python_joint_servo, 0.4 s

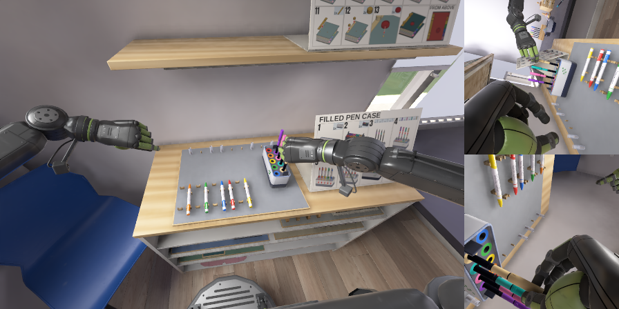R joints 63 82 -72 128 61 -26 -53, 481 -253 193, 85 -11 -51, 4 99 -14, 0, tips 23 30 125, 21 49 118, 5 39 109, -9 34 64, -20 35 59. L joints 76 61 -74 91 138 -60 -106, 515 194 225, 47 -42 -78, 37 89 -26, 0, tips 21 -37 125, 21 -66 126, 5 -37 69, -9 -34 64, -20 -36 59. Torso joints 395. Base. Camera 102 -10 585, 69 -9 -72, -13 -99 0
right.servo_j([1.092, 1.423, -1.258, 2.232, 1.058, -0.460, -0.931])
right.gripper.move(0.000)
right.move_thumb(0.023, 0.030, 0.125)
right.move_index(0.021, 0.049, 0.118)
right.move_middle(0.005, 0.039, 0.109)
right.move_ring(-0.009, 0.034, 0.064)
right.move_little(-0.020, 0.035, 0.059)
left.servo_j([1.334, 1.066, -1.285, 1.580, 2.402, -1.041, -1.852])
left.gripper.move(0.000)
left.move_thumb(0.021, -0.037, 0.125)
left.move_index(0.021, -0.066, 0.126)
left.move_middle(0.005, -0.037, 0.069)
left.move_ring(-0.009, -0.034, 0.064)
left.move_little(-0.020, -0.036, 0.059)
torso.move(0.395)
base.move(0.000, 0.000, 0.000)

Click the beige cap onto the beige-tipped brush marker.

right.servo_j([1.089, 1.427, -1.260, 2.233, 1.057, -0.456, -0.930])
right.gripper.move(0.008)
right.move_thumb(0.021, 0.025, 0.124)
right.move_index(0.021, 0.057, 0.121)
right.move_middle(0.005, 0.039, 0.110)
right.move_ring(-0.009, 0.035, 0.064)
right.move_little(-0.019, 0.034, 0.060)
left.servo_j([1.334, 1.067, -1.285, 1.581, 2.402, -1.040, -1.852])
left.move_ring(-0.009, -0.033, 0.065)
left.move_little(-0.019, -0.035, 0.059)
